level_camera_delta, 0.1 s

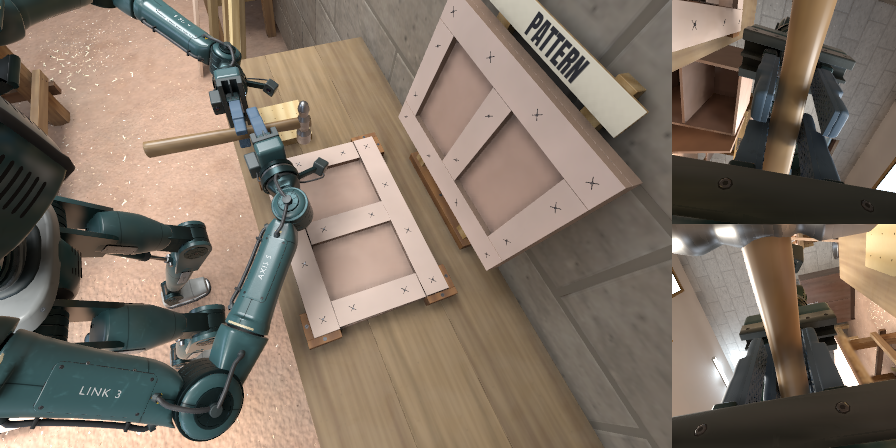R -133 485 448, -40 0 92, 2 100 1, 34. L -154 487 417, 30 0 -95, 1 -100 0, 26. Base. Camera 646, 4 90 43, 100 -5 0

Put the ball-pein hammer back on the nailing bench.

R508500499500502500500 L500498500500500498474 B500500500
